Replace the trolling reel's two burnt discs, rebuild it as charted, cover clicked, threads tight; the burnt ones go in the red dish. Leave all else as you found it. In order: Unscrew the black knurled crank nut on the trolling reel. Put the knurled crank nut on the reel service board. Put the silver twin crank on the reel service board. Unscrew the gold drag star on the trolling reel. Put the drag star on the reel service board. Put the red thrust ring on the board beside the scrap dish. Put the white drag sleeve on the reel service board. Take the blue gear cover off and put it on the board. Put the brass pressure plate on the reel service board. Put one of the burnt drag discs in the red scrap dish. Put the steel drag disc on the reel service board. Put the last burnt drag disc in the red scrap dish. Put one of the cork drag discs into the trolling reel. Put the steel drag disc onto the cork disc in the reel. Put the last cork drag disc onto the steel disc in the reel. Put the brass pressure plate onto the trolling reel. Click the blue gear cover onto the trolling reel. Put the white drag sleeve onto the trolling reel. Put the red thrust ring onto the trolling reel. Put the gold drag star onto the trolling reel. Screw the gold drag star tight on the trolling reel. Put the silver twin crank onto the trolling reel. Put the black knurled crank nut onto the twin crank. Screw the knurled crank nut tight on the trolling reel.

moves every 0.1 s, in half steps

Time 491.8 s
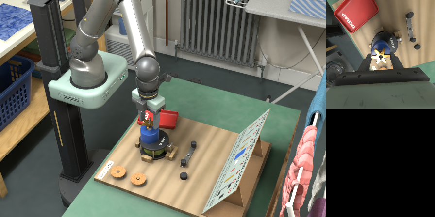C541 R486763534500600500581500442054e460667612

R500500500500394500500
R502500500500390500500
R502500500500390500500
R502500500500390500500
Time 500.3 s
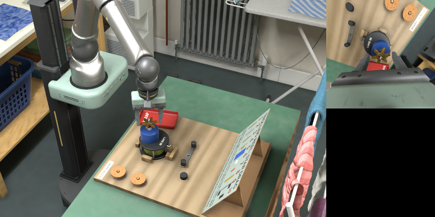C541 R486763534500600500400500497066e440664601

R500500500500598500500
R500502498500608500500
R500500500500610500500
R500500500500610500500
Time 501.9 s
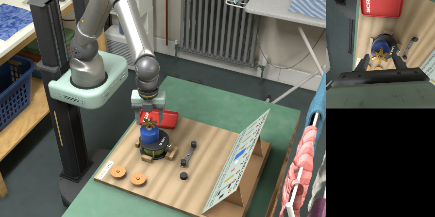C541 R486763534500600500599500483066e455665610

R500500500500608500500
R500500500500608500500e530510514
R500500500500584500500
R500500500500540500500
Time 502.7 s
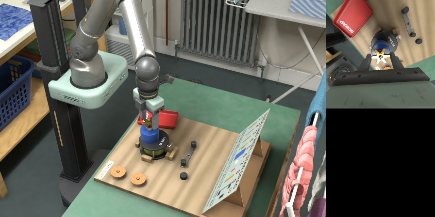C541 R486763534500600500564500424054e460667613

R500500500500500500460
R500500500500500500490
R500500500500474500490
R500500500500430500490
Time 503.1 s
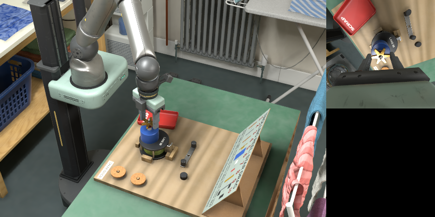C541 R486763534500600500576500434054e460667612

R500500500500400500500
R500500500500392500500
R500500500500392500500
R500500498500392500500
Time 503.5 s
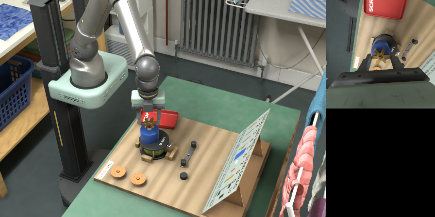C541 R486763534500600500599500511054e454665610

R502500498500390500500
R502500498500390500500
R502500500500392500500
R502502500500392500500
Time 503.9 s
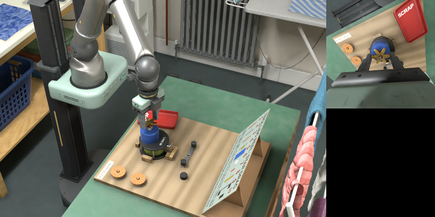C541 R486763534500600500559500581054e450664607

R502500500500390500500
R502500500500390500500
R502500500500390498500
R502500500500390498500
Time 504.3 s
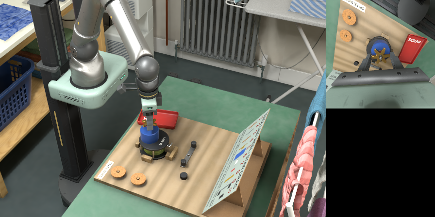C541 R486763534500600500479500598054e446664605

R502500500500392500500
R502500500500392500500
R502500500500390500500
R502500500500390500500
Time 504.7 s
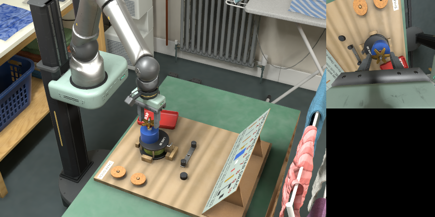C541 R486763534500600500413500549054e443664602

R502500500500390500500
R502500502500392498500
R500500502500416498500e494500497
R500496500502462500500
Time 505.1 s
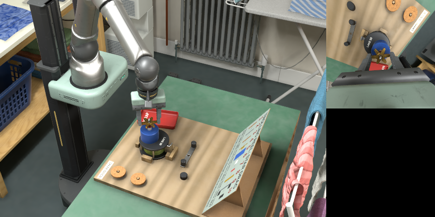C541 R486762534500600500401500483054e440663601

hold
R500498500500500500500
hold
hold
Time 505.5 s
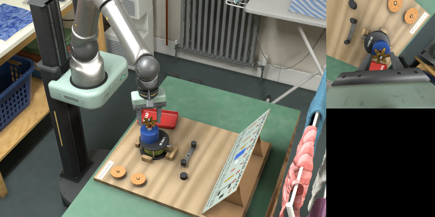C541 R486762534500600500402500482054e440663601

R500480500
R500460500
R502450500500502500500
R506454497500506500500
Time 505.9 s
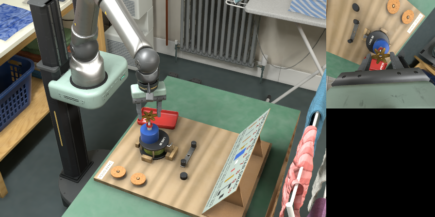C541 R487753534500600500401500484054e439662603

R527476491500512500500
R550502486500518500500
R571528481500520500500
R579542478500520500500
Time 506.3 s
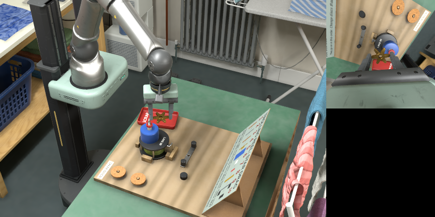C541 R499755531500600500400500497054e445666599

R582552476500520500500
R581554478500520500500
R579556478500520498500
R578558478498520498500
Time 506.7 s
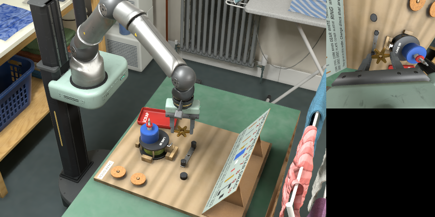C541 R517768526500600501401500513054e458677589

R573560479498520500500
R573562479500522500500
R571564479500522500500
R563562482498520500500
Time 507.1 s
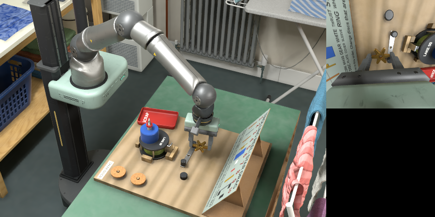C541 R533781521499600501404499529054e471692582

R546552488498520498500
R527538493500518498500
R511518495500510500500
R502506498500504500500
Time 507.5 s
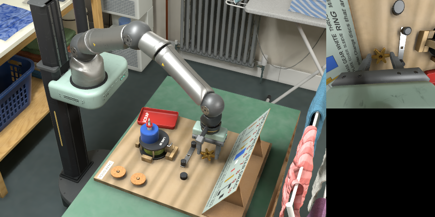C541 R538788520500600500408500539054e477701580

R500498500
hold
hold
hold
R500516500
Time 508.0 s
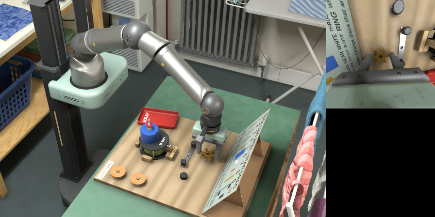C541 R538788520500600500408500539054e477701580

R500530500
R500526500
R500512500498500500512
R500504500
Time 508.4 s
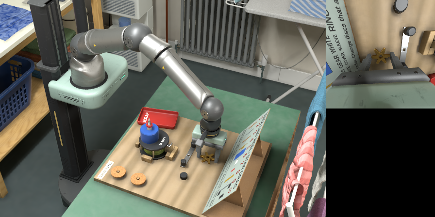C541 R538793520500600500408500539056e478702579

hold
hold
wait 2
R498476500500502500500
R494448501500506500468
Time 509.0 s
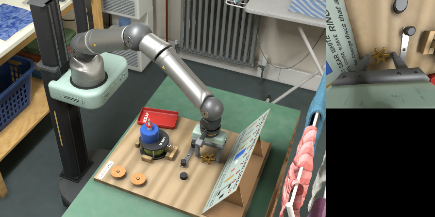C541 R538791520500600500408500540066e477701580

R475424507500514500500
R454414514502522500500
R435416518500524500500
R425426520500524500500
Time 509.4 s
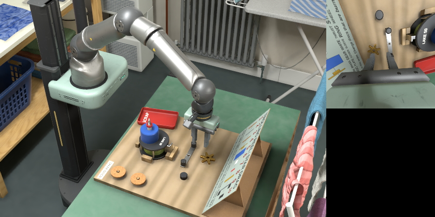C541 R529774523500600499415501552034e469688586

R416434523502524500500e450428546
R410440527502524500500e447432550
R408448528500524502500e441438547
R404454526500522502500e439446547
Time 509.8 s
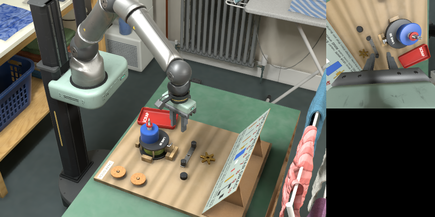C541 R509760528501600499426501567034e457672596

R404460526502522500500
R406468526502524500500
R425486520500524502500
R450500514500522502500
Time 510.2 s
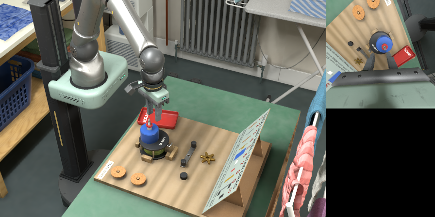C541 R489754534501600499439501579034e445663606

R477504507502512502500
hold
R500502500500502500500
hold
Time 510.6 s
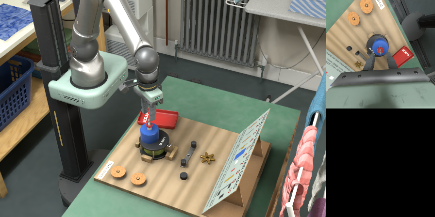C541 R486754534500600500444500583034e443662607

hold
hold
R502518498
R502538498500498500500
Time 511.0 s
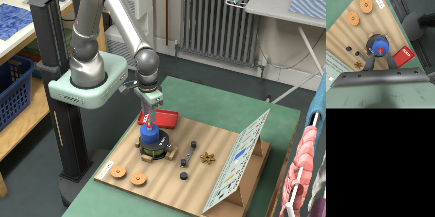C541 R487757534500600500444500583034e444662606

R500548498
R498544500
R500530500
R500512500
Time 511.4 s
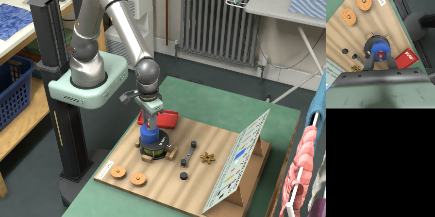C541 R487765534500600500444500583034e446664604

R500502500
hold
hold
R500500500
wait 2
R500500500500500500485
hold
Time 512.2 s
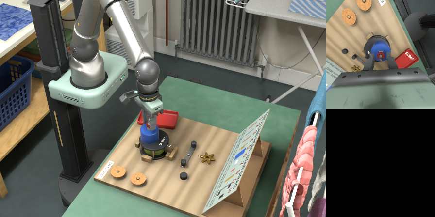C541 R486765534500600500444500583032e446664603

hold
hold
R500488500
R500468500
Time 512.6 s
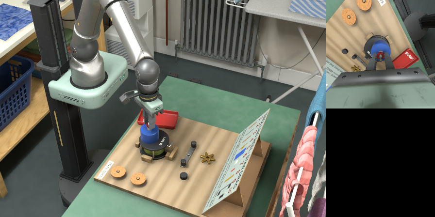C541 R486764534500600500444500583022e446664604

R500448500
R500438500
R507452507
R522478517
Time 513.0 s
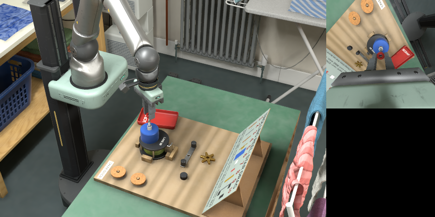C541 R487753535500600500444500583022e443662607

R543510530
R559540542
R566560549
R566568551
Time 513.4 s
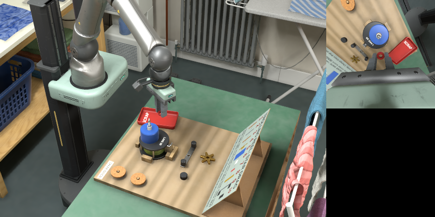C541 R499760543500600500444500583022e448663608

R564572549
R562574548
R561576546
R559576544
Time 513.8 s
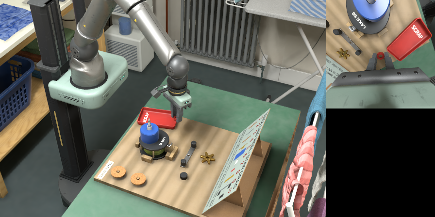C541 R513776554500600500444500583022e458668606

R550568537
R535552525500500500500
R518532514
R507514505
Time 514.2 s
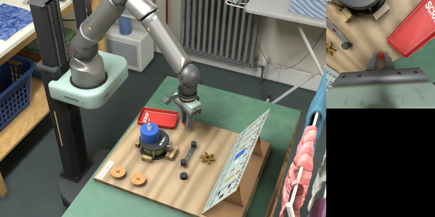C541 R521788560500600500444500583022e466673605

hold
hold
hold
hold
R498516500
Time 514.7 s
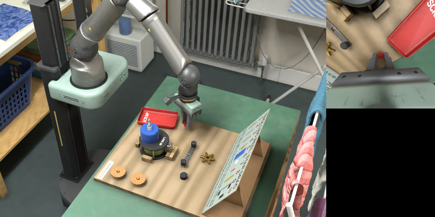C541 R521789560500600500444500583022e466673605

R498530500
R500526500
R500512500500500500512
R500504500
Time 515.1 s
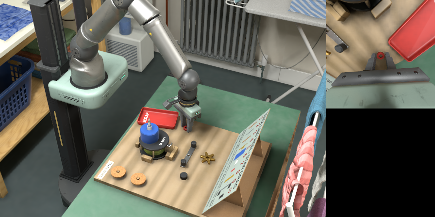C541 R521793560500600500444500583034e468675603

hold
hold
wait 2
R498476498
R491450493500500500492
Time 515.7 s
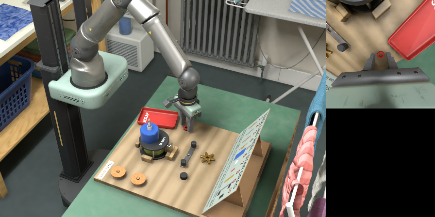C541 R521790560500600500444500583033e467675604

R470430480
R452422466
R439422456
R434426449
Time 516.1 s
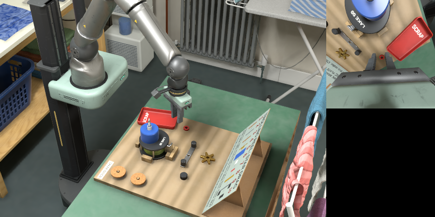C541 R510773552500600500444500583026e457668606

R430430447
R428434446
R428438446
R432444447
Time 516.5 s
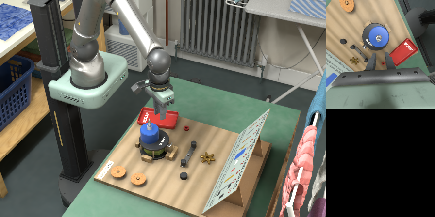C541 R494759540500600500444500583026e446663607

R443460458
R459478471
R480492485
hold
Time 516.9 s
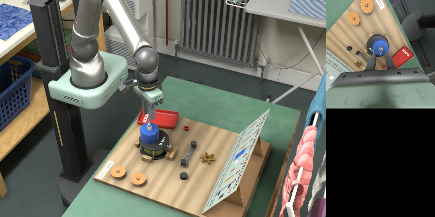C541 R486754534500600500444500583026e442662606

hold
hold
hold
R500526498e513504496
R500550498
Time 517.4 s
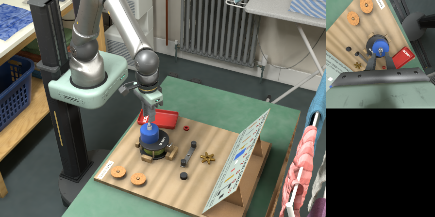C541 R486758534500600500444500583026e444663606

R502560500
R498556500
R498538500
R500516500
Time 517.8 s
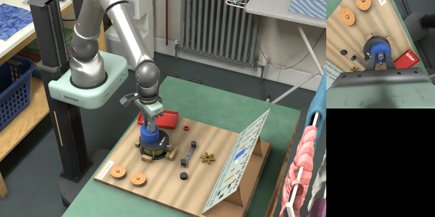C541 R486768534500600500444500583026e447665602

R500504502
hold
hold
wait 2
R500500500500500500485
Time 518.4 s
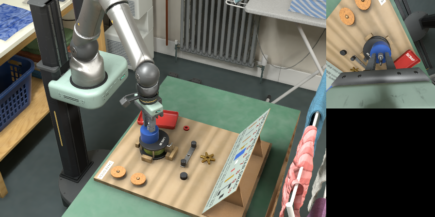C541 R486768534500600500444500583026e447665602

hold
hold
hold
R500488500
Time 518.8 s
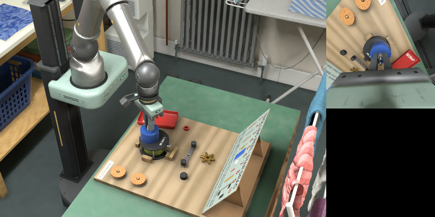C541 R486768534500600500444500583014e447665602

R500466500
R500448500
R500436500
R502434500
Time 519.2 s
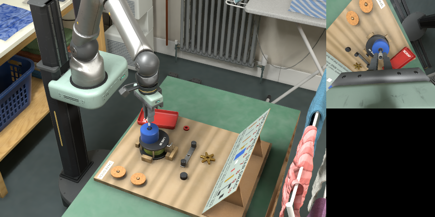C541 R486756534500600500444500583014e444663606

R506440501
R521466507
R542506516
R560544522
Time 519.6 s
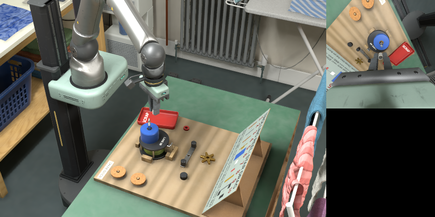C541 R493752537500600500444500583014e444662607

R567570525
R567582525
R566586523
R562588522
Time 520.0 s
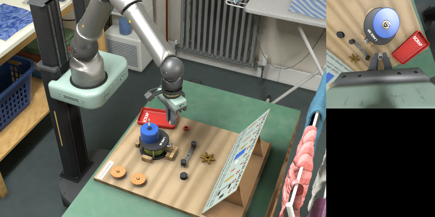C541 R508770542499600500444500583014e455668603

R558590522
R546580518
R533562512
R517538506
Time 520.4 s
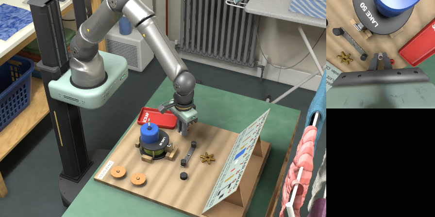C541 R517787546500600500444500583014e465675599

R506514503
hold
hold
hold
hold
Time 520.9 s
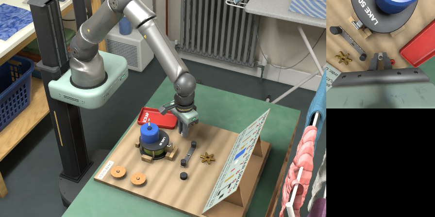C541 R517787546500600500444500583014e465676598

R500516500
R500532500500502500500
R500528500
R500512500500500500512
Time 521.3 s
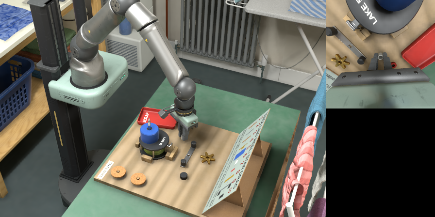C541 R517792546500600500444500583014e467678597

hold
hold
hold
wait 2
R500478500
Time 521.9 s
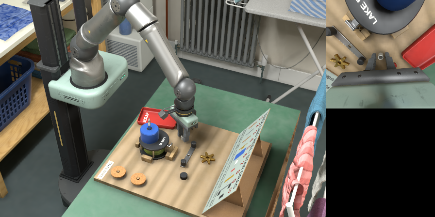C541 R517792546500600500444500583026e467678597

R498454498e488482519
R489430494
R477418491500500500540
R458416484500500500540
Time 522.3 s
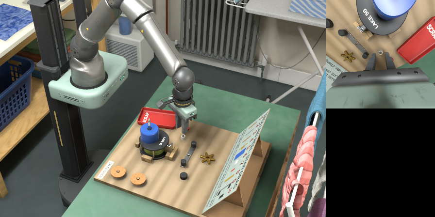C541 R514778545500600500444500583031e462672601

R442422480500500500540
R433428475500500500514
R429434473
R425442472
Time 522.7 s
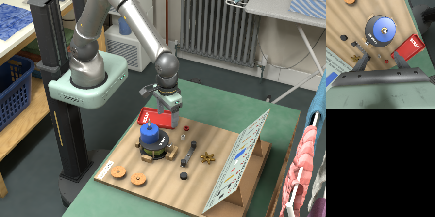C541 R500762539500600500444501583076e450665605

R425452472
R440468478
R460486485
R481496493
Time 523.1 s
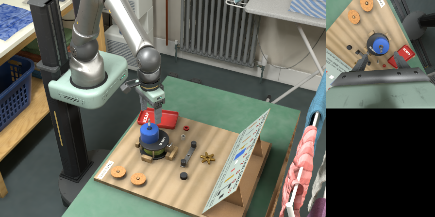C541 R487754534500600500444500583076e443662606

hold
hold
hold
hold
R500520498
